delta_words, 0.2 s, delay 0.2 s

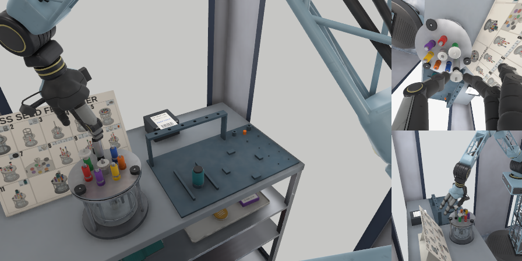R -282 401 580, 17 97 17, -71 0 71, 27, tips 0 -27 176, 30 100 175, 0 23 178, -30 100 175. Camera 690, -1 58 82, 100 1 0

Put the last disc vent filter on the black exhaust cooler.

R down 2 open 2t500499500i500500500m500501500r500500500
